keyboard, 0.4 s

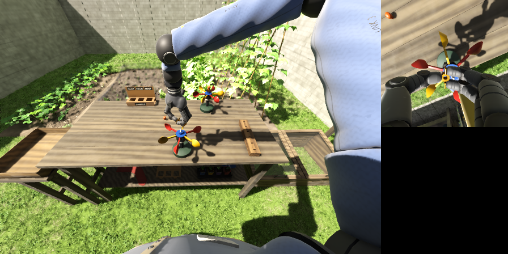R -68 465 520, 2 100 1, 88 -1 -47, 6, tips 0 -16 158, 15 12 159, -15 13 160. Base. Camera 1508, 0 70 72, 100 0 0

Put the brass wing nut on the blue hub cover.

> f6 s46 e1 x6
